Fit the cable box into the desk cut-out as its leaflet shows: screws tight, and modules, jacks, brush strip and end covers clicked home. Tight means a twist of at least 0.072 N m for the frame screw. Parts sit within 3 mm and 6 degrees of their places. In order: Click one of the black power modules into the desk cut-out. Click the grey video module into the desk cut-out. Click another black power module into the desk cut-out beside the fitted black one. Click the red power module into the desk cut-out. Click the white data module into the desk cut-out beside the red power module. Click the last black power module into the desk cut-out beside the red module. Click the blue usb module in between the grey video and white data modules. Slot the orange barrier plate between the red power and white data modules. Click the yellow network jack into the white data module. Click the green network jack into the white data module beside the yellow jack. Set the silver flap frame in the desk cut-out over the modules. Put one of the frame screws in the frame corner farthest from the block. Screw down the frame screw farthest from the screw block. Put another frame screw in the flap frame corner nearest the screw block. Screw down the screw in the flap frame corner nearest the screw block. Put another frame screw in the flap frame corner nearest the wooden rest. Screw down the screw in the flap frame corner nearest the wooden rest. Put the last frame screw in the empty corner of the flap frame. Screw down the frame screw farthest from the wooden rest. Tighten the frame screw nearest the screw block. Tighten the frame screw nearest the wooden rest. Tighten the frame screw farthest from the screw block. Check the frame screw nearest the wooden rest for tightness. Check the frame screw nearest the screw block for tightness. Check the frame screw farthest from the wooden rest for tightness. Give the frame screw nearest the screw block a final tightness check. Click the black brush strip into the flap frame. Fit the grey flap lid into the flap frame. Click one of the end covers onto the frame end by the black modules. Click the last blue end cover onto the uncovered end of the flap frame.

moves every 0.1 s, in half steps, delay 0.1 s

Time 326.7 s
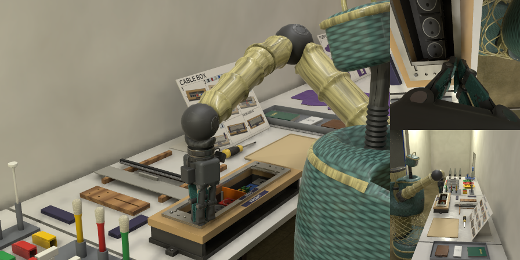C518 R499655557501600500535500406007e569564649

R495500489501610502500
R494500490503614501500
R492500491503616501500
R490500492503616501500
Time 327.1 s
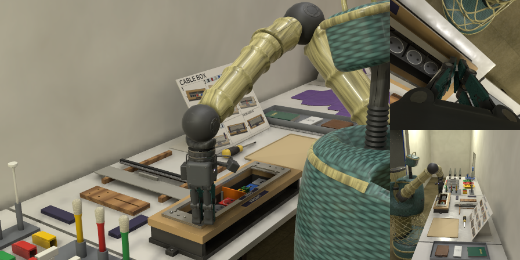C518 R499655555501600499452500412007e573547635

R490500495503616501500
R488500496503616501500
R490498499503594501500
R494498502503548501500
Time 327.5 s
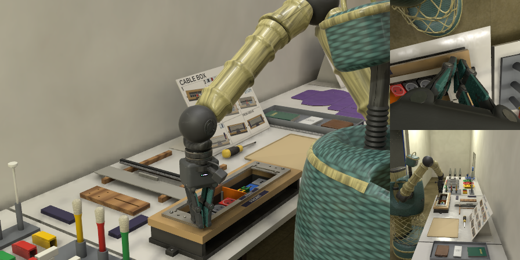C518 R497655553501600499404500471007e577536621

hold
R499498503503500501500
hold
R500500500500500500500
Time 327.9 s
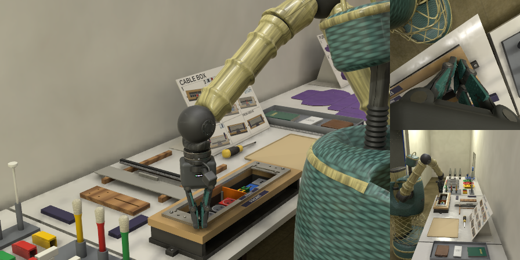C518 R497655553500600499400500492007e578533615

hold
hold
hold
R500500500500496500510
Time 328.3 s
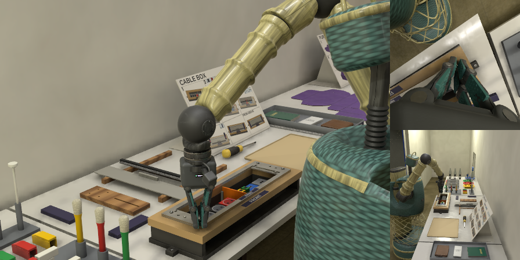C518 R497655553500600499400500492007e578533615

R501498502503486501500
R504494502502448499500
R508492502500406500500
R509494506498388501500
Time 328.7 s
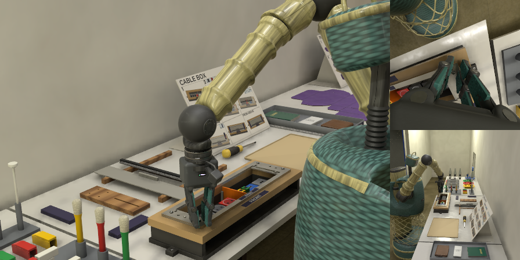C518 R497654554500600500411500454017e576539624

R509496506500384500500
R504498507499386498500
R504502510499386498500
R502502511500388500500
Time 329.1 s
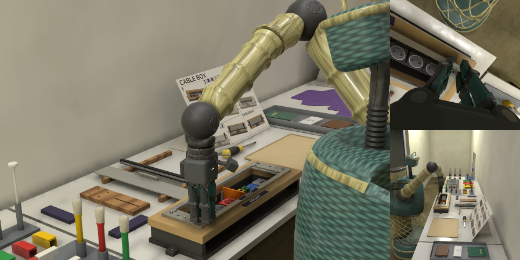C518 R499653556500600500478500402017e572555643

R501500509500388500500
R498500508499390498500
R495502508499390498500
R493502507500394500500
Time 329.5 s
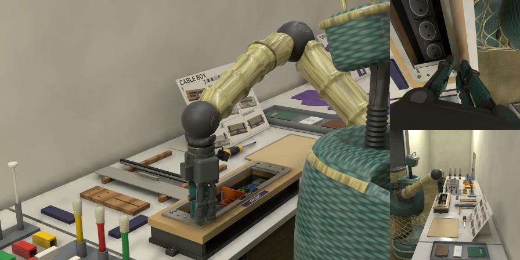C518 R498653558500600500559500419017e566572654

R492500505500394500500
R492500503499396498500
R491502501499396498500
R490502499498396501500
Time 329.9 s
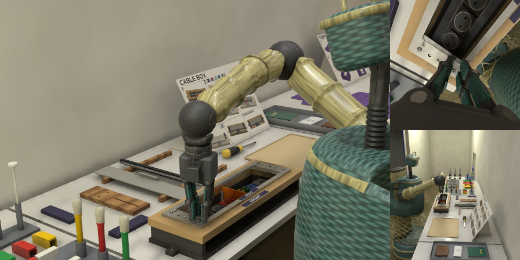C518 R497653559500600500599500487017e561586660

R490500499498394501500
R492500498500396500500
R491502494500396500500e472556504
R493502493500394500500e471560502
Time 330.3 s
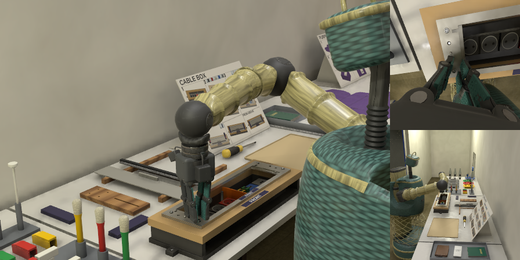C518 R495653558500600500584500554017e558595662

R495504492500396500500e471556499
R496504490500396500500
R496506490500394500500
R498504489500396500500
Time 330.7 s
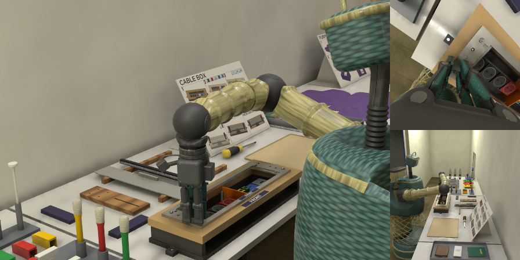C518 R494654557500600500519500598017e552608662

R501504490500396500500e478546495
R504502491500394500500e480546494
R505502492500416500483e485534495
R502500496500462500500e493514497
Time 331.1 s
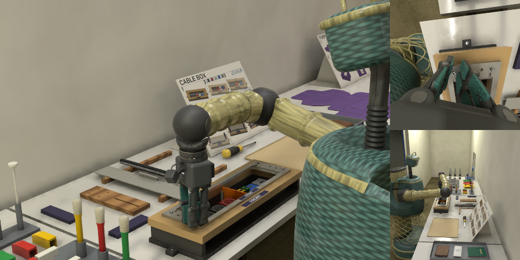C518 R494655554500600500440500580017e546619661

R500500500500512500500
R498500504500562500500
R497500507500594500500e517460504
R500500507502606499500
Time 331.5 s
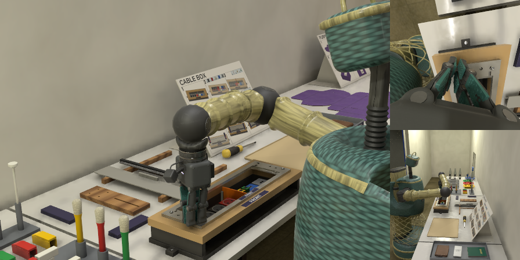C518 R493655556500600500473500596007e548615662

R503500508502606499500e518458503
R504500507500606500500e521458503
R506500506500608500500e523452502
R508500505502606499500e523448499
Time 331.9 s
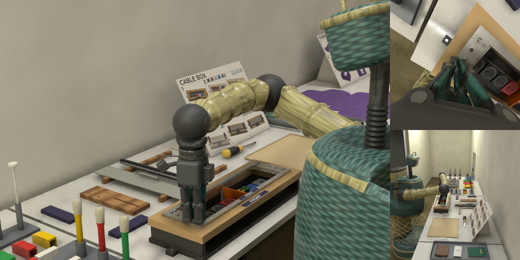C518 R494655558500600500551500586007e553605663

R508500502502606499500e521450496
R510500501500606500500
R511500498500606500500
R510500496502606499500
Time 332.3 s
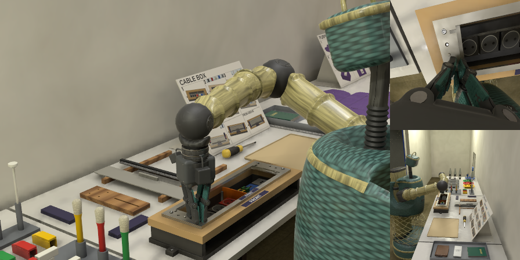C518 R495655559499600500594501533007e557597662

R510500494500606500500
R509500492500606500500e520444483
R508500490500606500500
R505500490500606500500
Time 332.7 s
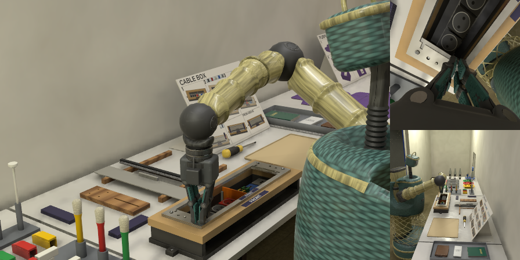C518 R498655559500600501589500455007e562583659

R504500488498606501500
R501500487498608501500
R500500488500608500500
R499500487501610502500
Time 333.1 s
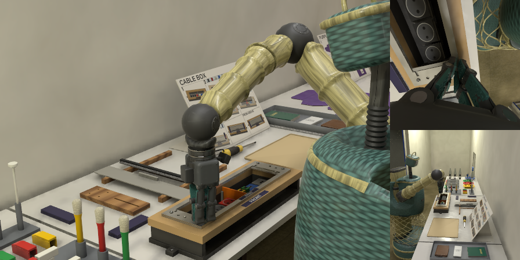C518 R499655557501600500519500402007e568565650

R496500486501612502500
R493500488501616502500
R491500489501616502500
R490500492503616501500
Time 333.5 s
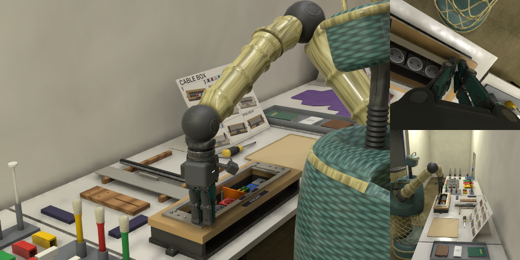C518 R499655554500600499438500422007e573548636

R489500493503616501500
R488500496503616501500
R490500499503582501500
R496500500503534501500
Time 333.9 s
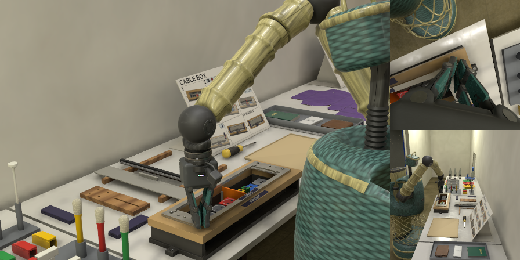C518 R497655553500600499401500488007e577535618

hold
hold
R500500500500500500500
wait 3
R500500500500498500510
R501498502500488500500
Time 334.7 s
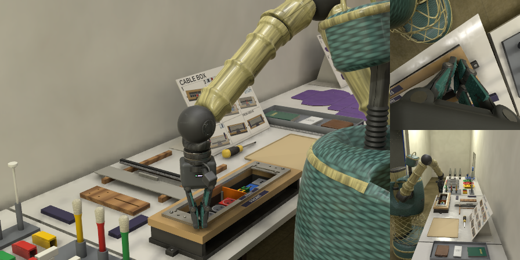C518 R497655553500600500400500491007e577535617

R504496502500448500500
R508494502500406500500
R509494506500388500500
R507496507500384500500
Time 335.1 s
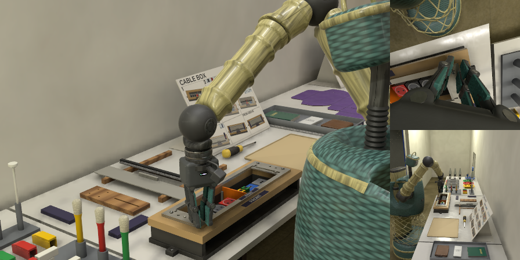C518 R498654554500600500411500455018e575541626

R506498506497384499500
R505500508497384499500
R502502511500388500500
R501502509500390500500
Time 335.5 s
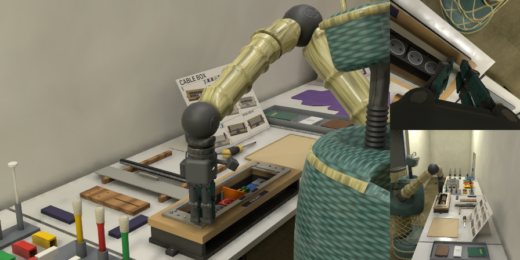C518 R499653556500600500489500401018e570562648

R497500507500390500500
R495500508500390500500
R493500507499392498500
R493502507499394498500
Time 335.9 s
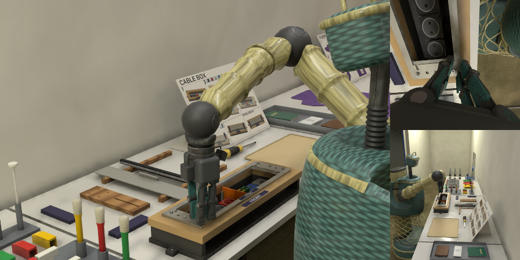C518 R498653558499600500559500419018e566573655

R492502505500394500500
R491500501500396500500
R490500499500396500500
R490500499500396500500e474560512
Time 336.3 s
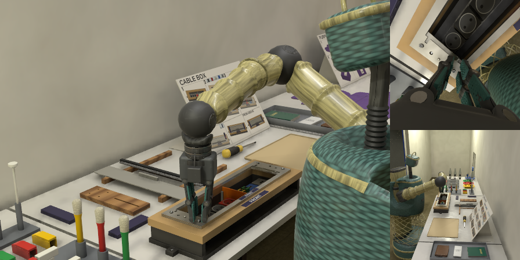C518 R497653559500600500599500487018e561588660

R492500495500396500500e472562508
R491502494500396500500
R493504493500396500500
R495504492500394500500
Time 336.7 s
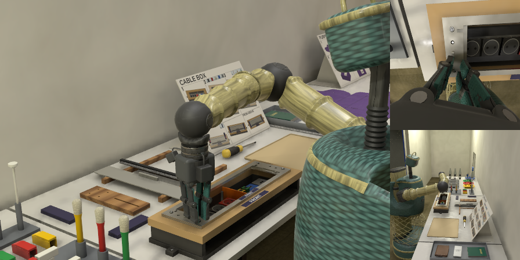C518 R495653558500600500578500562018e555601662

R496506490500396500500
R496504490500396500500e475552497
R499504491499394498500e475552494
R501504490500394500500e478548495
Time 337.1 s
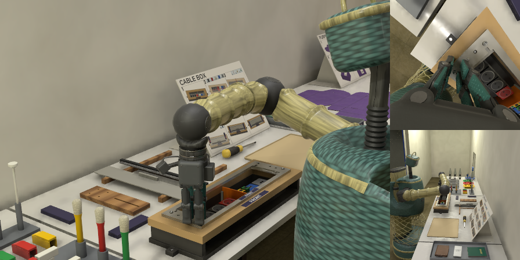C518 R494654556500600500500500600018e549614662

R504502491500396500500e480544494
R504500491500418500483e487524494
R502500496500460500500e501492497
R500500500500504500500e514454500
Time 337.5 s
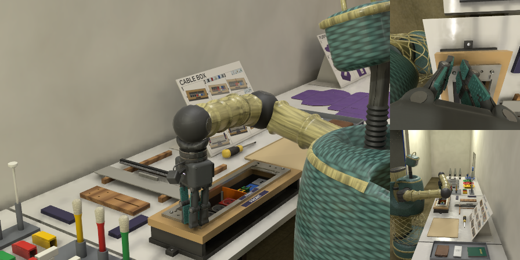C518 R494655554500600500440500580015e546620661

R499498503500542500500e520442502
R500498504500566500500
R500498504502576499500
R502498506502588499500
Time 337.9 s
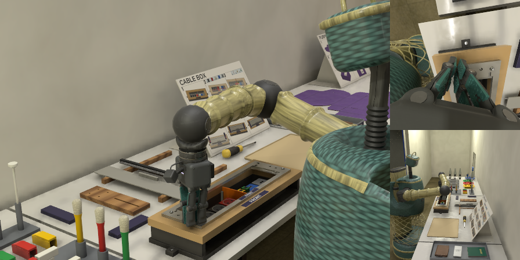C518 R493655555500600500466500594007e550609661

R503498508500600500500
R504498507500606500500e521454499
R506498506502608499500
R509500504501608497500
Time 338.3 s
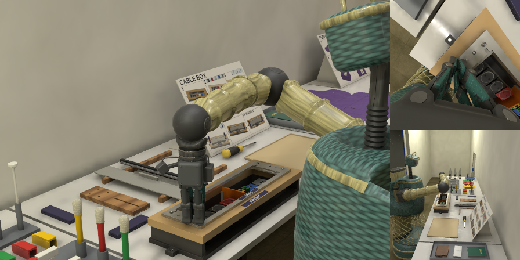C518 R493655557499600500530500596007e554601662

R510500501500608500500
R512500500500608500500
R511500498499608498500
R511500495499608498500e523444483
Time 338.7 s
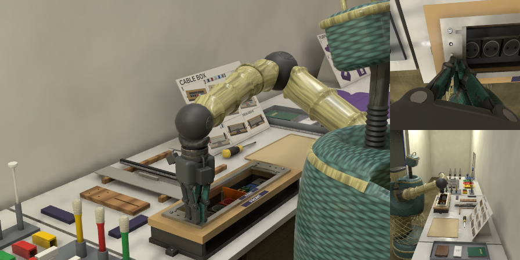C518 R495655559499600500590501544007e560589660

R510500494500608500500e522442479
R509500492500608500500
R508500490500608500500
R507500489500608500500
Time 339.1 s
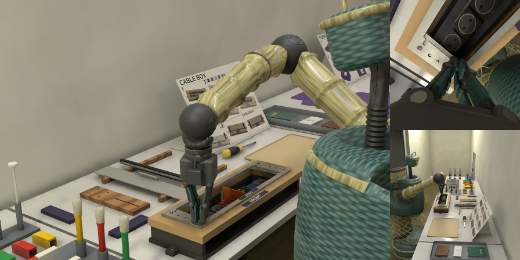C518 R498655559500600501590500457007e566572654

R504500488500610500500
R503500486500612500500
R500500486501614502500
R498500485501616502500
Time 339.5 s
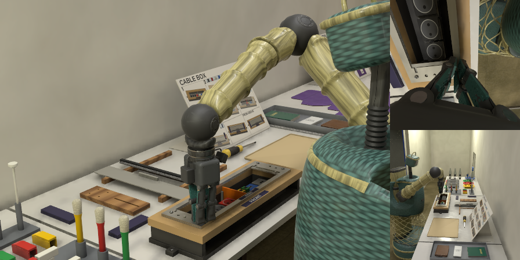C518 R499655558501600500540500408007e570561647

R494498487501608502500e515446448
R494498490501594502500e513456454
R492498491499592503500
R490498492501604502500
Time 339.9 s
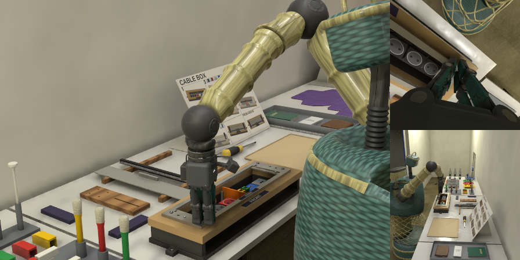C518 R499655555501600500463500407007e573548635

R489498493503614501500
R488498496504616502500
R489498498504608502500
R493498500503564501500
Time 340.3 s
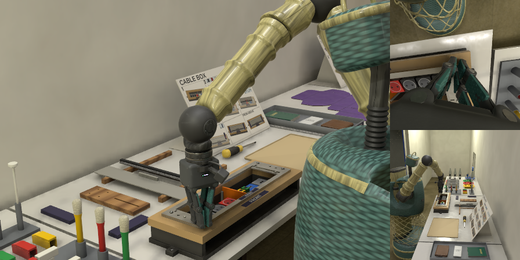C518 R497655553501600499407500463007e578535617

R497498502503522501500
hold
hold
R499498503501498502510
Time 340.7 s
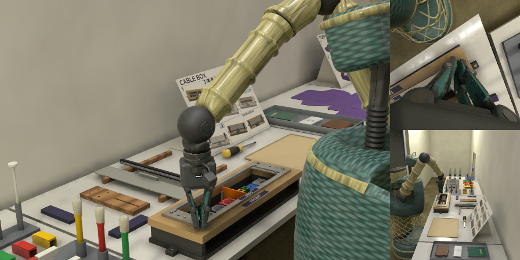C518 R497655553500600500400500491007e579530610

R501498502501488502500e496510524
R506496501500450500500
R507494503499408498500
R508494505500388500500
